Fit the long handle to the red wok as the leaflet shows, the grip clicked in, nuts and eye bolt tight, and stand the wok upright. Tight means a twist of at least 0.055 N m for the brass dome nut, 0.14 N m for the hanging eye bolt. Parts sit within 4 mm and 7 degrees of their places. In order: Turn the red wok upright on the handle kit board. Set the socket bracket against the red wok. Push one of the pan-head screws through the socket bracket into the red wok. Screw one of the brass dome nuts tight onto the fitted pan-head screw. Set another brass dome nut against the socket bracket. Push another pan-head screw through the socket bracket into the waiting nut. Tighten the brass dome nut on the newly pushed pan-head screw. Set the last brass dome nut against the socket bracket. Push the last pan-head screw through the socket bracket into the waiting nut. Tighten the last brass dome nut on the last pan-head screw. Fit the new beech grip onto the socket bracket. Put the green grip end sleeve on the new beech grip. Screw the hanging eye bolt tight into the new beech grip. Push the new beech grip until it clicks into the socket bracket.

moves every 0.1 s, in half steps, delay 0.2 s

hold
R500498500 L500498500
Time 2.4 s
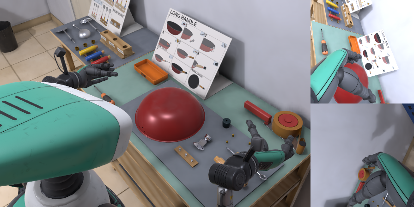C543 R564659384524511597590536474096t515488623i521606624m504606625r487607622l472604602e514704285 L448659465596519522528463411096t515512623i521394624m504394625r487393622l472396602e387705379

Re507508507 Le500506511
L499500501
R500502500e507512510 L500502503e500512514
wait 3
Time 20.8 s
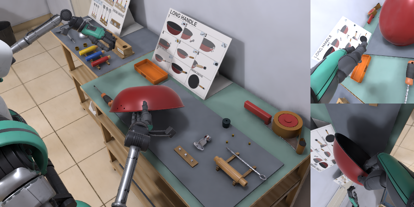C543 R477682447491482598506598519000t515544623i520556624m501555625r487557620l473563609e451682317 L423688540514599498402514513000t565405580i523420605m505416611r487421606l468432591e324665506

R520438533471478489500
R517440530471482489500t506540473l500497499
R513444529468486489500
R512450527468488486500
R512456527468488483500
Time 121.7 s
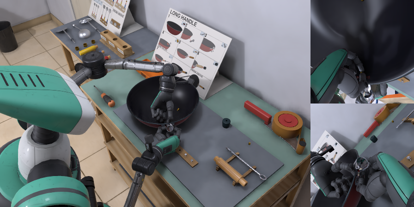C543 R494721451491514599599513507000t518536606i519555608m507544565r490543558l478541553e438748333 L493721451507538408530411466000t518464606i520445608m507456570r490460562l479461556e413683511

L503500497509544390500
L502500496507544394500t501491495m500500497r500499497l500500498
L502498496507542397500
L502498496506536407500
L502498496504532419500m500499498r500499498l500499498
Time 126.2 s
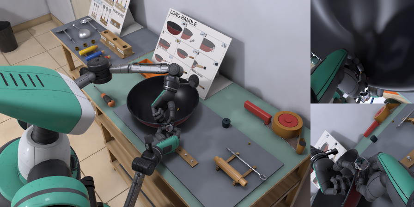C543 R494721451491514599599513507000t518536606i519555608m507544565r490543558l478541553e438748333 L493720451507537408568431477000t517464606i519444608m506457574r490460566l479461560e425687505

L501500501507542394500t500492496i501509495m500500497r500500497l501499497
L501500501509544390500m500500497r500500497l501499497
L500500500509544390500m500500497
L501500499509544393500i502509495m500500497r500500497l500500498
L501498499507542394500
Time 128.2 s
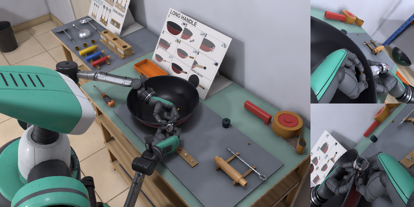C543 R494721451491514599599513507000t518536606i519555608m507544565r490543558l478541553e438749333 L494720451507538408401489488000t517465606i519445608m506456563r490458556l478458551e385695515

Lt500504501i500496500
Lt500502500
L499500499500498503500t500499500
L499500496498490527500i499498500
L497500497496480554500
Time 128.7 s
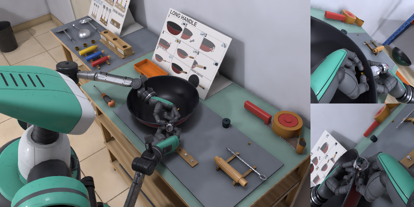C543 R494721451491514599599513507000t518536606i519555608m507544565r490543558l478541553e438749333 L494720451507538408401488488005t517469606i519441607m506456563r490458556l478458551e385695515

L499502499494472572500
L499502499495464588500i500499501
L499502499494460602500
L497502497493456609500
L497502497492456612500
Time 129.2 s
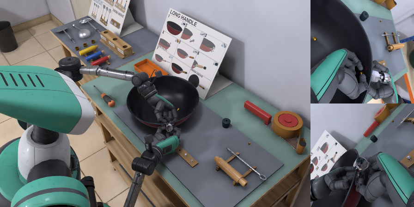C543 R493721451491514599599513507000t518536606i519555608m507544565r490543558l478541553e438749333 L494720451507537407430436469004t517467606i519440607m506456563r490458556l478458551e390691515

L497500497492458612500
L499498496491458610500i500500501e600492466
L499498496491456610500
L497496497491460607500
L497498497494474572500
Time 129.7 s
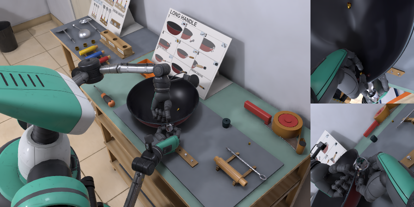C543 R494721451491514599599513507000t518536606i519555608m507544565r490543558l478541553e438748333 L494720451508537408530411467004t517467606i519440608m506456563r490458556l478458551e413690510

Li500499500m500500501r500500501l500500501
Rt500502499i500497498 Lm500501503r500501502l500501502
Rt500503499i500496498m499500501r500499501 Li499498500
Rl501500501 Lr500500502
Rt500502500i500497499 Lr500500501l501500501
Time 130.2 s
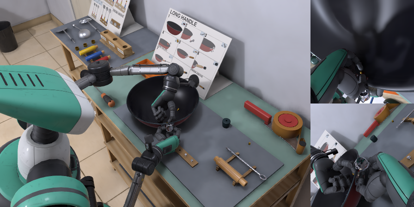C543 R493721451491514599599513507000t518535606i519555608m507544565r490543558l478541553e438748333 L493720451507538408568431477004t517467606i519440608m506456565r490459557l478459552e425690504

Rm500500502r500500501 L499500499i500498500
Rr500500501l500499501
Rt501503499i501497498 L499500499
Ri501496498
Rt501504499l500501500
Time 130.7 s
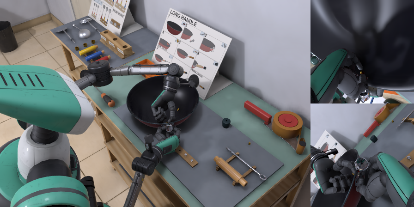C543 R494721451491514599599513507000t518535606i519554608m506544567r490542560l478540554e438748333 L493720451507538408568431477004t517467606i519439607m506456566r490459559l479459553e425690504

Rt501504498m500500499r500500499l500501499
Rm500500498r500501498 Li500499501
Rl501500499
Rl501500499
hold
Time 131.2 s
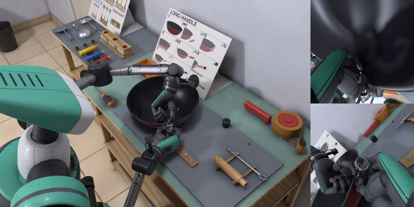C543 R494721451491514599599513507000t518536606i519554608m506544566r490542558l478541553e438748333 L493720451507538408568431477004t517467606i519439607m506456566r490459559l479459553e425690504

hold
L499502499t501495500i500504501m500500509r500501507l500502506
hold
Li500504500l500501505
Lt500503500i500505500
Li500505500
R499498501 L500500497500502494500t500500499i500502499m500500499
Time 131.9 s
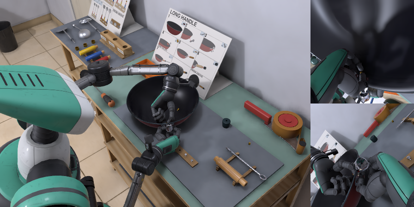C543 R494721451491514599599513507000t518536606i519554608m506544565r490542558l479541552e438748333 L493720451507538408568431477000t518463606i519443608m506457574r490460565l478461559e424690504

L500500497503518456500t501494497i501504497m500500497r500500498l501499498
L501500499507534414500t501491495i501506495r500500497e440496535
R497498503 L500500500507542394500t501493496m500500497l501500497
L501500499509544390500t500491496i501508496m500500497r500500497l500500498
L501500499509544390500m500500497r500500497l500500498
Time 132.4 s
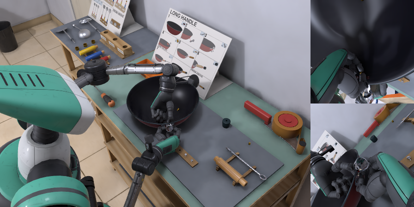C543 R494721451491514599599513507000t518536606i519555608m506544565r490542558l479541552e438748333 L493721451507538408541414468000t518464606i519445607m506457572r490460564l479460558e418690508

L501500499507544391500m500500497l500500498
L500500497507544391500m500500497r500500497l500499498e409498514
L502500496507544394500
L502500496507538405500m500500497r500499497l500499498
L502500496504532417500
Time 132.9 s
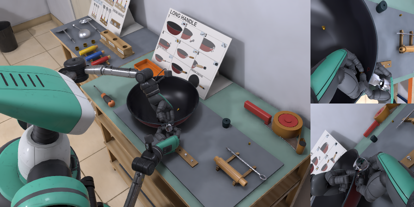C543 R494721451491514599599513507000t518536606i519555608m506544565r490542558l479541552e438748333 L494721451506538408438429467000t518464606i519446607m506456568r491460560l479460554e394691515

L501500499503526431500e478542491
L503502500501514458500m500499498r499499499l500499498
hold
hold
Lr500499499
